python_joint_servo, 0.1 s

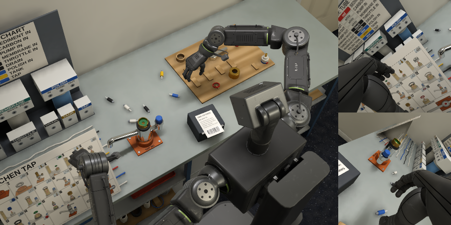R joints 104 54 -111 96 126 -53 -51, 517 -183 178, 1 1 -100, 19 98 1, 45, tips 13 10 105, 20 69 105, 5 68 105, -8 34 56, -18 33 50. L joints -67 80 94 124 87 -81 25, 394 410 301, 0 0 -100, -100 0 0, 81, tips 13 10 103, 18 -89 104, 3 -90 105, -11 -90 102, -24 -88 86. Torso joints 700. Base. Camera -263 628 1597, 42 -36 -83, -65 -76 1
right.servo_j([1.820, 0.947, -1.932, 1.677, 2.197, -0.926, -0.895])
right.gripper.move(0.045)
right.move_thumb(0.013, 0.010, 0.105)
right.move_index(0.020, 0.069, 0.105)
right.move_middle(0.005, 0.068, 0.105)
right.move_ring(-0.008, 0.034, 0.056)
right.move_little(-0.018, 0.033, 0.050)
left.servo_j([-1.169, 1.402, 1.643, 2.170, 1.511, -1.408, 0.436])
left.gripper.move(0.081)
left.move_thumb(0.013, 0.010, 0.103)
left.move_index(0.018, -0.089, 0.104)
left.move_middle(0.003, -0.090, 0.105)
left.move_ring(-0.011, -0.090, 0.102)
left.move_little(-0.024, -0.088, 0.086)
torso.move(0.700)
base.move(0.000, 0.000, 0.000)

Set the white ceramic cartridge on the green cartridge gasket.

right.servo_j([1.834, 1.141, -1.974, 1.656, 2.171, -0.948, -0.925])
right.gripper.move(0.046)
right.move_thumb(0.013, 0.011, 0.105)
right.move_index(0.020, 0.068, 0.105)
right.move_ring(-0.009, 0.034, 0.055)
left.servo_j([-1.169, 1.402, 1.643, 2.170, 1.510, -1.408, 0.437])
